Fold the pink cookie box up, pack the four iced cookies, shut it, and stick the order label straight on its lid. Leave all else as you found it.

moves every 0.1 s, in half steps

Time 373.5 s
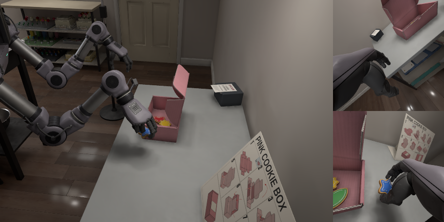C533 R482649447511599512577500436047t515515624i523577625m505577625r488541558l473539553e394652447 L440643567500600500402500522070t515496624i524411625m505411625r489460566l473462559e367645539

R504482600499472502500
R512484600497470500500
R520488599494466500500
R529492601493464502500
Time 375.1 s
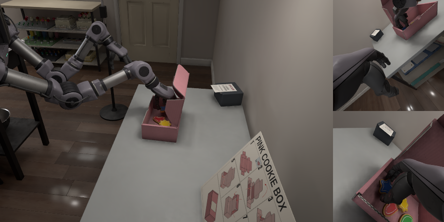C533 R500664506500600500600500503047t514515625i523577625m505577625r488542558l473539553e402633478 L439643567500600500402500522070t515496624i524411625m505411625r489460566l473462559e367645539

R500538500
R500518500t501505499i500498500m500497500
R500508500t500502500i500499500m500499500
Rt500499500i500501500m500501500
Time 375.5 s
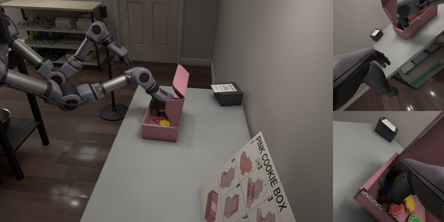C533 R500670506500600500600500503048t515515625i523577625m505578625r488542558l473539553e401635477 L440643568500600500402500522070t515496624i524411625m505411625r489460566l473462559e367645539

hold
Rt500499500i500501500m500501500
Rt500499500i500501500m500501500
Rt500496500i500503500m500503500
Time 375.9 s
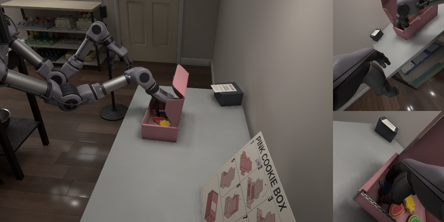C533 R500670506500600500600500503050t514513625i523578625m505579625r488542558l473539553e401635477 L440643567500600500402500522070t515496624i524411625m505411625r489460566l473462559e367645539

Rt500495500i500504500m500504500
Rt500495500m500502500
Rt500496500
Rt500497500
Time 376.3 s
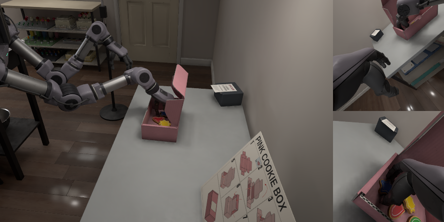C533 R500670505500600500600500503057t514509625i524582625m505582625r488542558l473539553e401635477 L440643567500600500402500522070t515496624i524411625m505411625r489460566l473462559e367645539

hold
Rt501501499m500501500r500498508l500499506
Rt501503500i500498500m500499500r500498507
Rt501506500i500497500m500498500r500499503l500500502
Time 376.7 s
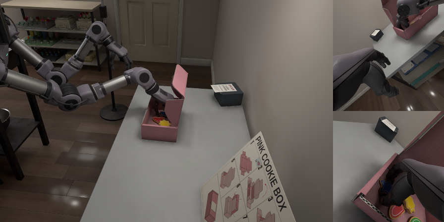C533 R500670505500600500600500503058t515509624i524582625m505582625r489540563l473538556e401635477 L440643567500600500402500522070t515496624i524411625m505411625r489460566l473462559e367645539

R500498500t500501500i500501500m500501500r500500502l500500502
R500490500t500501500i500502500
R500474500i500502500
R500452500
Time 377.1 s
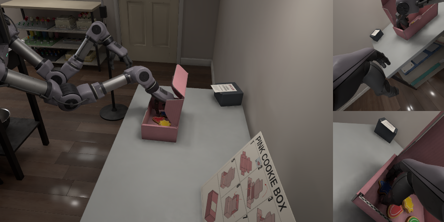C533 R500668505500600500600500503056t515511625i524582625m505582625r489540566l473538559e401634478 L439643567500600500402500522070t515496624i524411625m505411625r489460566l473462559e367645539

R502432501
R502424501
R500428497500498500500
R496458486503486500500
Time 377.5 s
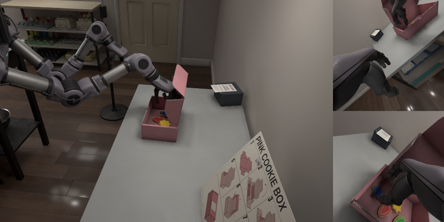C533 R500652505500600500600500504056t515511625i524583625m505582625r489540566l473538560e404630479 L440643568500600500402500522070t515496624i524411625m505411625r489460566l473462559e367645539

R490488475504474501500
R488502468506468500500
R488502468507466498500
R488502474507466501500
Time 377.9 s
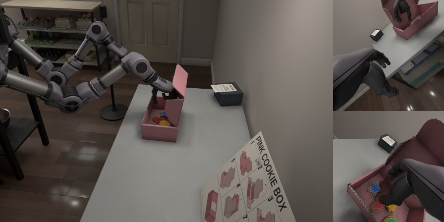C533 R498651500500600505597498526056t515511625i524583625m505582625r489540566l473538560e403636472 L439643567500600500402500522070t515496624i524411625m505411625r489460566l473462559e367645539

R487500475507468501500
R488500474507468498500
R487500475507466498500
R488498477505466497500
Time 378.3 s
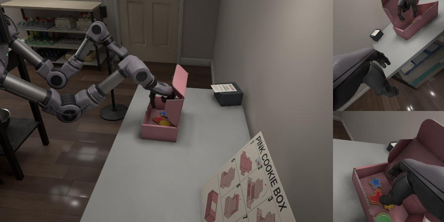C533 R495651494499600509587496549056t515511625i524583625m505582625r489540566l473538560e405640463 L439643568500600500402500522070t515496624i524411625m505411625r489460566l473462559e367645539

R488496477505468497500
R487498478505468497500
R487498478505468497500
R487498478505468497500
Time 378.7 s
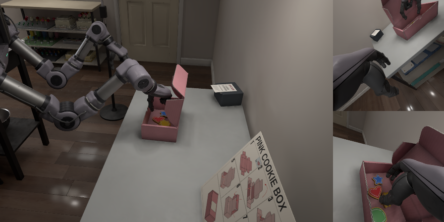C533 R492650490500599513572491569056t515511625i524583625m505582625r489540566l473538560e406642453 L439643567500600500402500522070t515496624i524411625m505411625r489460566l473462559e367645539

R485496477505466497500
R485498477504468495500
R484498479505468494500
R483498477507468495500
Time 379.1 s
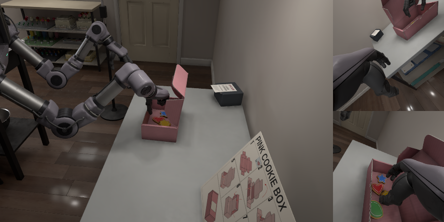C533 R489650485500599516552486584056t515511625i524583625m505582625r489540566l473538560e408642442 L440643568500600500402500522070t515496624i524411625m505411625r489460566l473462559e367645539

R485496477507470495500
R485496477507468495500
R484496479507468495500
R487496481507474495500
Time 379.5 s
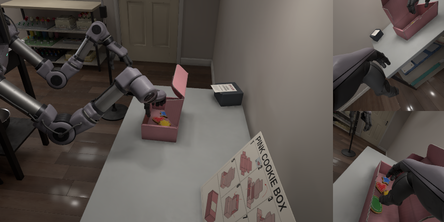C533 R486649480500598521530480593056t515511625i524583625m505582625r489540566l473538560e410641432 L440643567500600500402500522070t515496624i524411625m505411625r489460566l473462559e367645539

R489498485505480497500
hold
R498500499
R500500500500500500500
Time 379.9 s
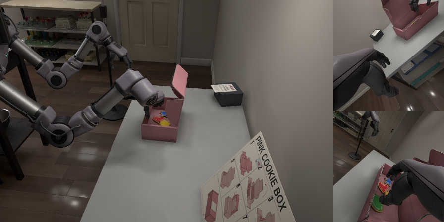C533 R484648478500597523521477595056t515511625i524583625m505582625r489540566l473538560e410640429 L439643567500600500402500522070t515496624i524411625m505411625r489460566l473462559e367645539

hold
R500504500
R500520500
R498540499
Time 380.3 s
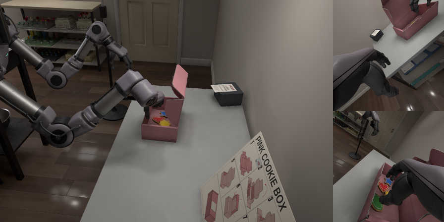C533 R484650478500597523521477595056t515511625i524583625m505582625r489540566l473538560e410641429 L440643567500600500402500522070t515496624i524411625m505411625r489460566l473462559e367645539

R498548496
R498548496
R498542499
R500536500
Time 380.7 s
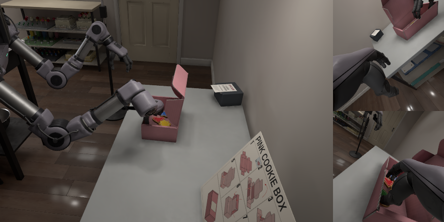C533 R484659478499597523521477595056t515511625i524583625m505582625r489540566l473538560e407643428 L439643567500600500402500522070t515496624i524411625m505411625r489460566l473462559e367645539

R500534500
R500532500
R500524500
R502514501
